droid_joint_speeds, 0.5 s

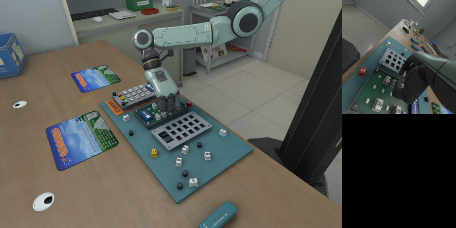R joints 3 36 50 35 -103 -113, 617 83 44, -2 3 -100, -40 91 3, 9, tips 22 36 128, 24 76 131, 8 53 84, -13 49 74. Torso joints 670. Base. Camera 656 705 522, -6 -78 -62, -100 9 -2

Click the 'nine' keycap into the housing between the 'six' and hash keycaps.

[-0.34, -0.50, 0.85, 0.10, 0.28, 0.93, 0.92, 0.000, 0.000, 0.000, 0.000, 0.000, 0.000, 0.000, 0.000, 0.009, 0.000, -0.002, 0.006, 0.000, 0.000, 0.000, 0.000]
